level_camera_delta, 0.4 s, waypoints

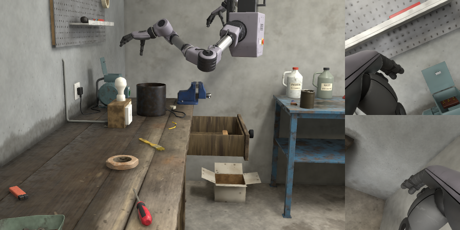R 310 -35 2878, 0 100 0, -94 0 34, 96, tips 15 -12 123, 26 105 124, 5 106 125, -16 106 122, -40 102 103. L -224 101 2213, -45 86 24, 89 45 5, 96, tips 15 12 123, 26 -105 124, 5 -106 125, -16 -106 122, -40 -102 103. Base. Camera 1327, 0 21 98, 100 -1 0

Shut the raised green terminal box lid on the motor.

R500500500500500500500 L434514499490490499500t500500500i500500500m500500500l500500500 B500500500
